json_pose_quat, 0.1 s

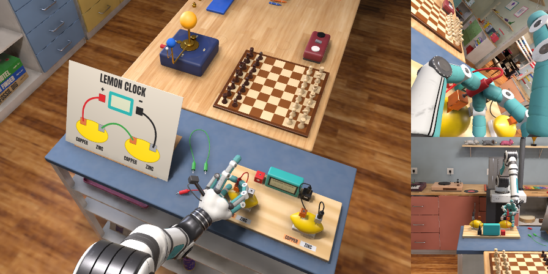R 744 -16 137, 95 -33 0, -32 -94 -9, 9, tips 0 -12 132, 90 -29 145, 8 9 133, -8 10 133, -88 -31 145. Base. Camera 239 -140 1008, 55 26 -79, 42 -91 0
{"arm": {"position": [0.744, -0.016, 0.137], "rotation": [0.084, 0.690, -0.149, 0.703], "gripper": 0.009, "thumb": [0.000, -0.012, 0.132], "index": [0.090, -0.029, 0.145], "middle": [0.008, 0.009, 0.133], "ring": [-0.008, 0.010, 0.133], "little": [-0.088, -0.031, 0.145]}, "base": [0.000, 0.000, 0.000]}

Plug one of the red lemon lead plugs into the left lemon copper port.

{"arm": {"position": [0.745, -0.016, 0.129], "rotation": [0.091, 0.693, -0.142, 0.700], "gripper": 0.000, "thumb": [0.000, 0.005, 0.115], "middle": [0.010, -0.005, 0.126], "ring": [-0.009, -0.003, 0.126], "little": [-0.089, -0.029, 0.145]}}
